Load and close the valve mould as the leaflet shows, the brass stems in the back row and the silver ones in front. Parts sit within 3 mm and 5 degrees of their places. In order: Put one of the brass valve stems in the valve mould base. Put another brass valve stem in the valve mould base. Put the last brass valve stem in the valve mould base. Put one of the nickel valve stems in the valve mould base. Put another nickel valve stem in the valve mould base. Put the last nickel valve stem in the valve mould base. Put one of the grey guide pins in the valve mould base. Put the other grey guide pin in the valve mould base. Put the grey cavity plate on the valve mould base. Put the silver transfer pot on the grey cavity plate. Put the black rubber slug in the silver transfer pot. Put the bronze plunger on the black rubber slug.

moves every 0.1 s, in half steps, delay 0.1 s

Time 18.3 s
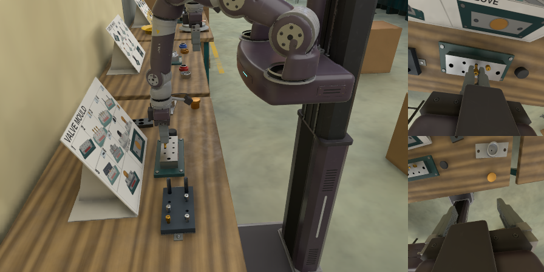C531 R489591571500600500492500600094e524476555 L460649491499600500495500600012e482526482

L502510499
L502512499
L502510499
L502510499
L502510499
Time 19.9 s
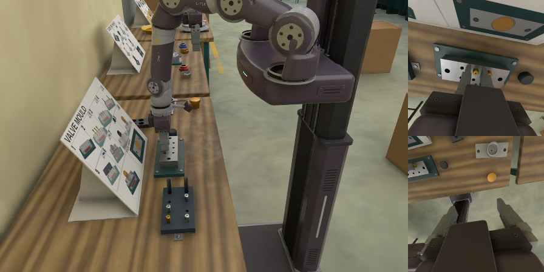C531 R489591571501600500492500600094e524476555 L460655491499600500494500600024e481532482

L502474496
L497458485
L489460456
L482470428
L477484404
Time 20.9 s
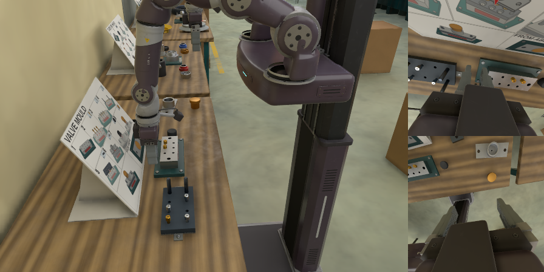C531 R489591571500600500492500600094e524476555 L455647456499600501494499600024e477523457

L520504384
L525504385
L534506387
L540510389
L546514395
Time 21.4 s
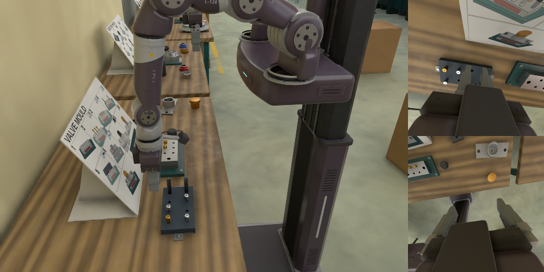C531 R489591571500600500492500600094e524476555 L461648426499600501494499600024e479524434

L546518408
L537522433
L526522460
L513512484
L504502495
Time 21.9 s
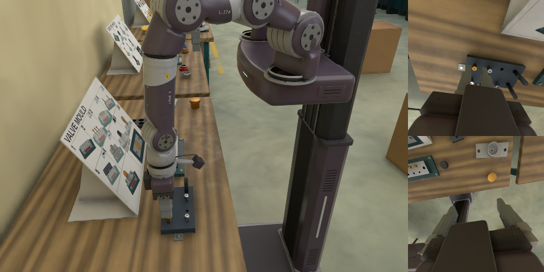C531 R489591570500600500492500600094e524476555 L470654408499600500494500600024e485528417

hold
hold
hold
L504512499
L504522499498502501500
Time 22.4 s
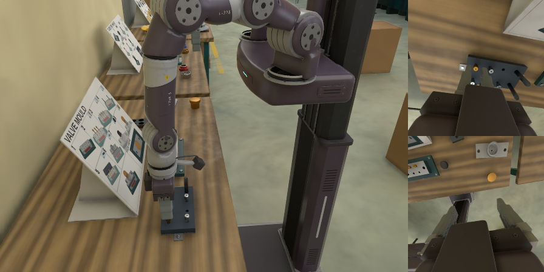C531 R489591571500600500492500600094e524476555 L470654408499600500494500600024e485528416

L503524501
L501520502
L503512501
hold
hold
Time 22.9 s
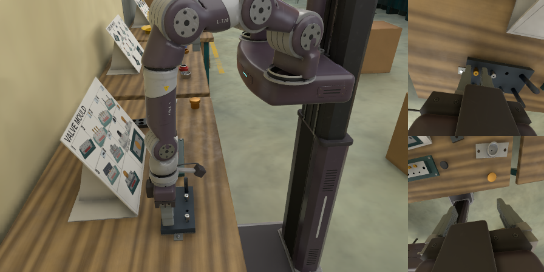C531 R489591571501600500492500600094e524476555 L470659408499600499495501600024e484534416

L501498502500500500476
hold
hold
hold
L502494499
L502474499
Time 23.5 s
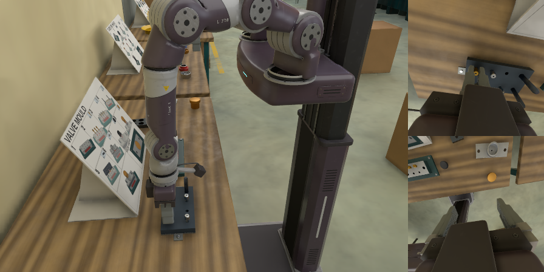C531 R489591571501600500492500600094e524476555 L470659408499600499495501600012e484534416

L501448502
L496424515
L491414533
L482428559502500499500
L475452583
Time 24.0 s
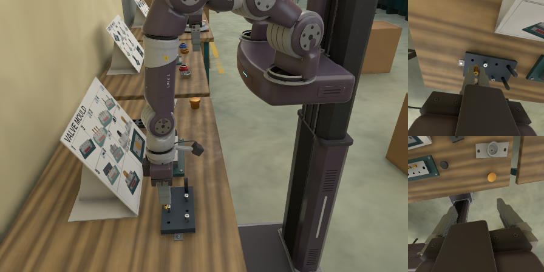C531 R489591571501600500492500600094e524476555 L469643412498600499495501600012e486520420

L472476600
L473490609
L479500614
Re502500499 L484502613e479502585
L489502614
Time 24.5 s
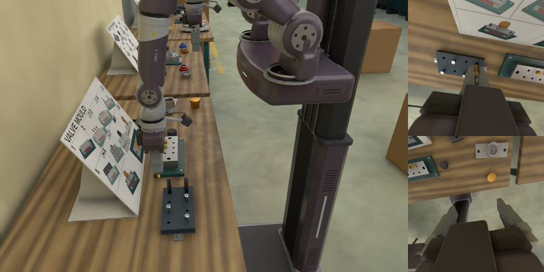C531 R489591571501600500492500600094e524476555 L461639439499600499494501600012e483515440

L493506617
L498510616
L501512614
L506518610
L510524602
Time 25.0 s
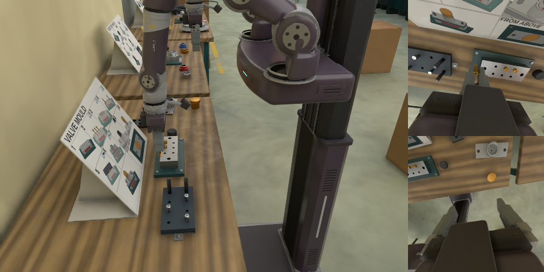C531 R489591571501600500492500600094e524476555 L459641469499600499494501600012e481517463

L510530574
L508532543
L505522518
hold
hold
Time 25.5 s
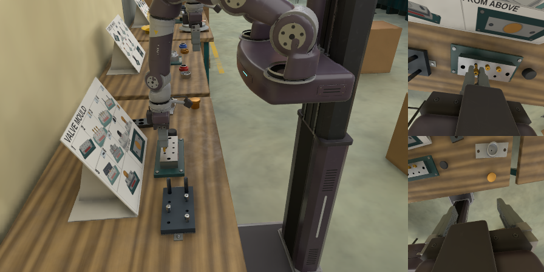C531 R489591571501600500492500600094e524476555 L461648483499600500495500600012e481524476

hold
L503500498500498500500
hold
L502498496
L502502496
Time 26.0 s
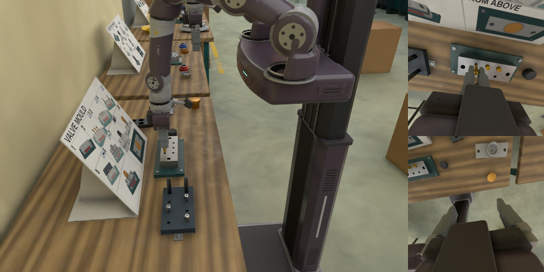C531 R489591571501600500492500600094e524476555 L461648483499600500494500600012e481524476

L503508498
L502510499
L500510500
L502510499
L503510498
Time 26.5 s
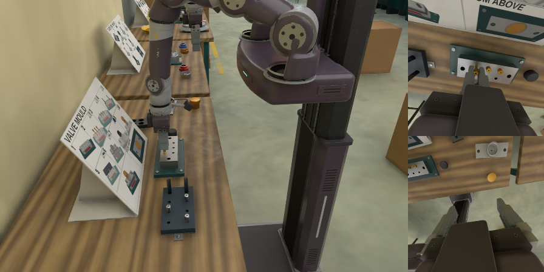C531 R489591571501600500492500600094e524476555 L461651483499600500494500600012e480526476

L502510499
L502510499
L502510499
L502510499
L503510501
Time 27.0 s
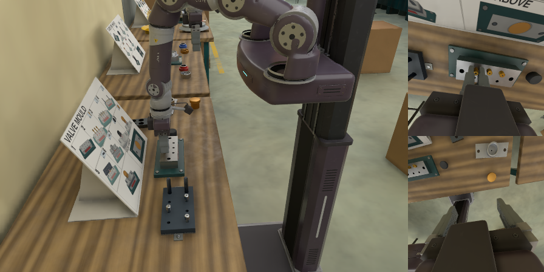C531 R489591571501600500492500600094e524476555 L461654483499600500494500600012e480529476

L503508501
L502504499
hold
hold
L502498499500500500512
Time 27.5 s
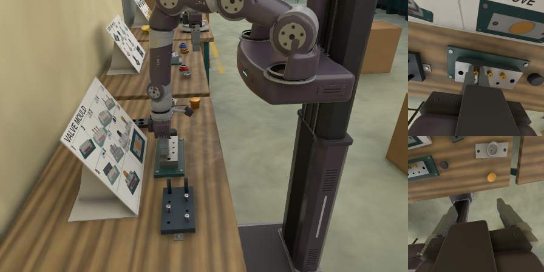C531 R489591571501600500492500600094e524476555 L461655483499600500494500600012e479531477

hold
hold
L502484499
L503462498
L506446488
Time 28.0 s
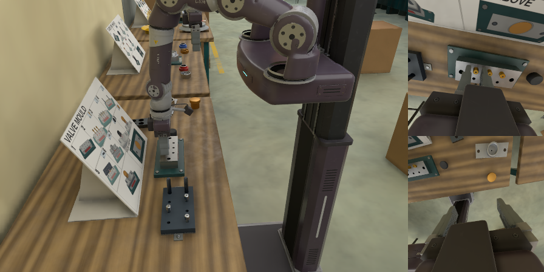C531 R489591571501600500492500600094e524476555 L461653483499600500494500600024e480530477

L512440475
L519454450
L528476427
L535492410
L538496401
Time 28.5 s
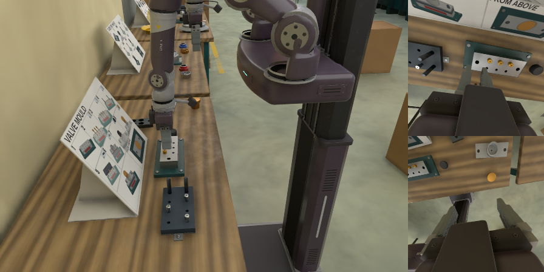C531 R489591571501600500492500600094e524476555 L465643471499600500494500600024e482518469

Re502500499 L540498397e486492420
L542500398
L542500398
L539498398
L536498407
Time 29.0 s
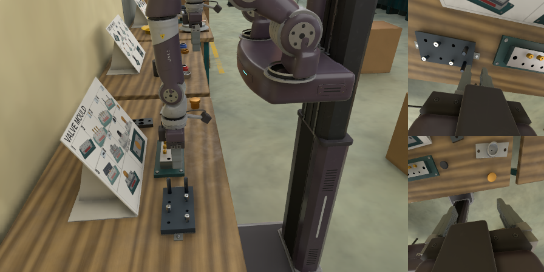C531 R489591571501600500492500600094e524476555 L476643445499600501494499600024e481516448

L531502422
L522516444
L515536465
L509550484
L504550495
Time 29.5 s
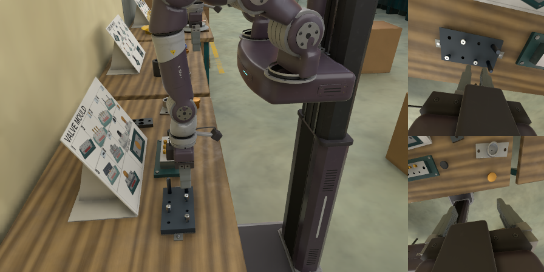C531 R489591571500600500492500600094e524476555 L481648429499600500494500600024e483519430

L502536499
hold
hold
hold
hold
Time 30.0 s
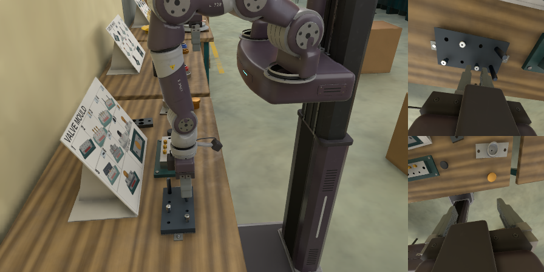C531 R489591571500600500492500600094e524476555 L481654429499600500494500600024e481527428

L501510502
L501522504
L502524503
L503520501
L502512499
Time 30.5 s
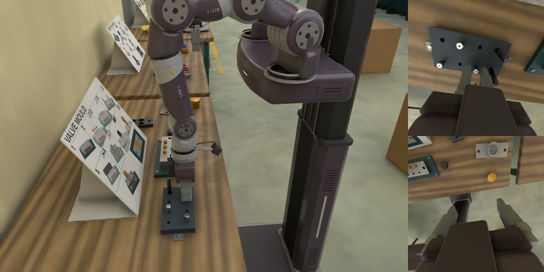C531 R489591571501600500492500600094e524476555 L481658429500600500494500600024e480530429

hold
hold
L500498500500502500476
hold
hold
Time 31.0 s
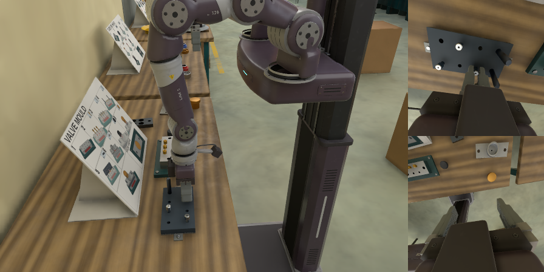C531 R489591571500600500492500600094e524476555 L481659429499600500495500600012e480532429

hold
L503494501
L503474501
L501452502
L495440506
L488442518
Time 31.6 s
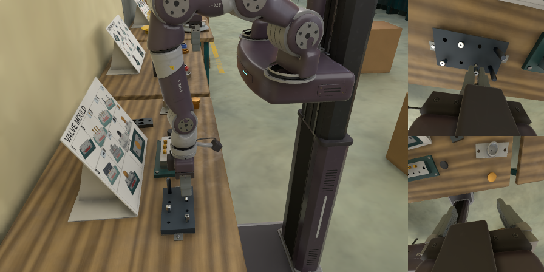C531 R489591571501600500492500600094e524476555 L481653429499600500495500600012e481527429

L475460544
L465480573
L463492594
L468496605
L476498609
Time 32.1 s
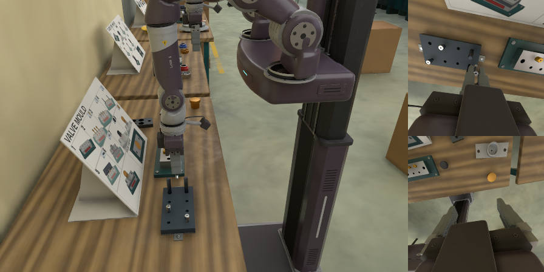C531 R489591571501600500492500600094e524476555 L473645446500600500495500600012e480519444

L481500610
L483500612501500502500
Re497500502 L484498613e524508591
L485498615e527508588
L488498613e526510584
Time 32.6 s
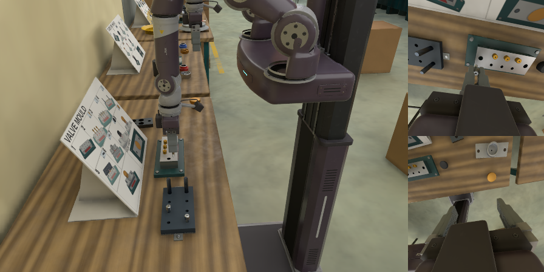C531 R489591571500600500492500600094e524476555 L469646475499600500494500600012e481520469

L495502605e523512572
L499504593
L498508564
L499512534
L501508512
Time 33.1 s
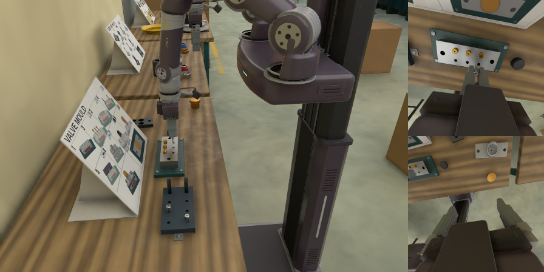C531 R489591571500600500492500600094e524476555 L467647498499600500495500600012e487523487

hold
hold
hold
hold
L503500501
L504500499
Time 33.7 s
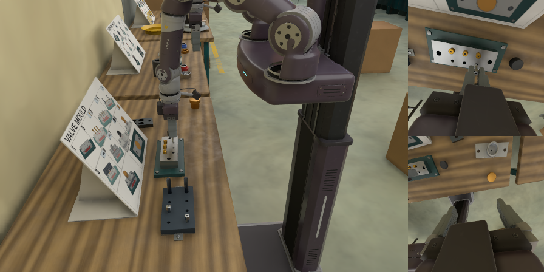C531 R489591571500600500492500600094e524476555 L467648499499600500494500600012e487524488

L504502499
L503506498
L502510499500498500500
L502510499
L502510499
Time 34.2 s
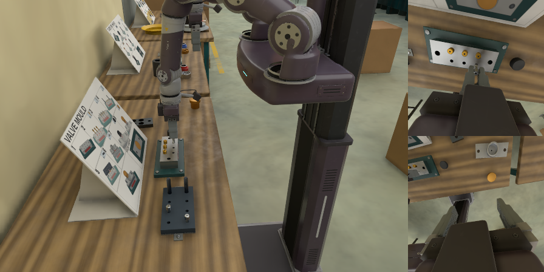C531 R489591571501600500492500600094e524476555 L467649500499600500494500600012e487526489

L502510499
L502510499
L502510499
L502510499
L502510499
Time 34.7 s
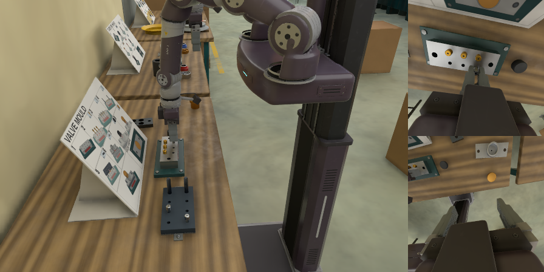C531 R489591571500600500492500600094e524476555 L467653500499600500494500600012e486529489

L502510499
L502508499
L502504499
hold
hold
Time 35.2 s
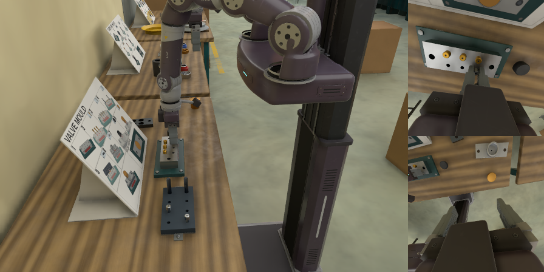C531 R489591571501600500492500600094e524476555 L467655500499600500494500600012e486531489

L502498499500500500512
hold
hold
hold
hold
L502486496
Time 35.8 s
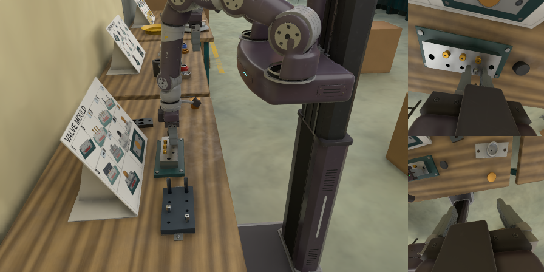C531 R489591571501600500492500600094e524476555 L467655500499600500494500600024e486531489

L501466494
L495458475
L488462448
L482476418
L478488398
